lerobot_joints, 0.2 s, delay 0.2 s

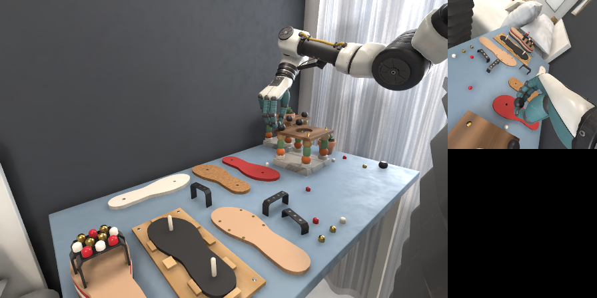R joints 36 34 69 66 -104 -80, 490 -390 175, 0 0 -100, 19 98 0, 19, tips 16 27 124, 24 62 125, 6 60 126, -10 42 56, -22 42 51. Torso joints 439. Base. Camera 176 270 346, 59 -74 -33, -79 -61 -4
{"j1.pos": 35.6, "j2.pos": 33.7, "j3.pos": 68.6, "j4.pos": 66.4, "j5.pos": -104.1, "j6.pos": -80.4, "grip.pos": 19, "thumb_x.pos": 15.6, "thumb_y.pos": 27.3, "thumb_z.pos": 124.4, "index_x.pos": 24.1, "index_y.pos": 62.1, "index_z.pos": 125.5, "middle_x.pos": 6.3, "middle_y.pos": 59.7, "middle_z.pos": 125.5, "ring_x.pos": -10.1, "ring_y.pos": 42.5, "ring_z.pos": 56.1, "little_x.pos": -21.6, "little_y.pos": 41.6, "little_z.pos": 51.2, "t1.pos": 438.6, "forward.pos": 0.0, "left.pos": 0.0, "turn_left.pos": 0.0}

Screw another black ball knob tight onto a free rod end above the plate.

{"j1.pos": 35.9, "j2.pos": 33.6, "j3.pos": 68.2, "j4.pos": 66.3, "j5.pos": -104.5, "j6.pos": -80.9, "grip.pos": 4, "thumb_x.pos": 16.7, "thumb_y.pos": 42.2, "thumb_z.pos": 120.4, "index_x.pos": 22.9, "index_y.pos": 55.4, "index_z.pos": 123.5, "middle_x.pos": 6.0, "middle_y.pos": 52.4, "middle_z.pos": 122.6, "ring_x.pos": -10.6, "ring_y.pos": 42.1, "ring_z.pos": 56.4, "little_x.pos": -21.3, "little_y.pos": 41.7, "little_z.pos": 52.0, "t1.pos": 438.6, "forward.pos": 0.1, "left.pos": 0.1, "turn_left.pos": -8.5}
